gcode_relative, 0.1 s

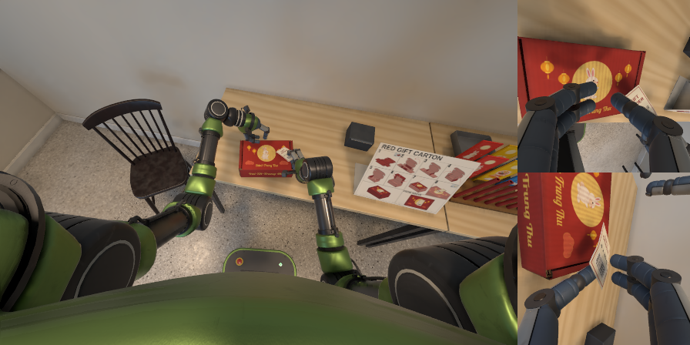R 538 -108 962, 80 27 -53, 50 17 85, 14, tips 0 -16 145, 12 16 147, -12 16 147. L 615 30 984, 12 -42 -90, 6 -90 43, 16, tips 0 17 146, 12 -16 147, -12 -16 147. Base. Camera 96 4 1694, 44 3 -90, 7 -100 0

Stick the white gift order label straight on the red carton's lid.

T1 G91 G1 X3.4 Y10.9 Z-1.7 A-0.2 B-0.3 C-4.3 S15.5
T1 M100 (thumb) 0.0 -0.9 -0.2
T2 G91 G1 X0.5 Y-1.7 Z-0.8 A-0.5 B0.5 C-0.3 S16.0
